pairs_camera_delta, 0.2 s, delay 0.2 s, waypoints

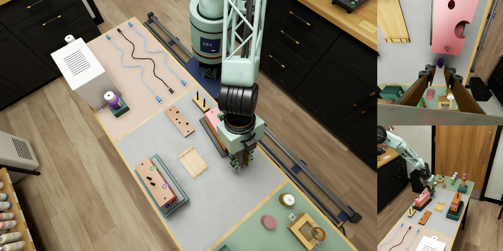R 205 146 745, 23 64 73, 88 -46 13, 29. Base. Camera 815, -6 -37 -93

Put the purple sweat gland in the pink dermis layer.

position x=+0 y=+0 z=+1 rotation rx=-0.3 ry=+0.4 rz=+0.1 grip=-29 | base forward=+0 left=+0 turn_left=+0.0
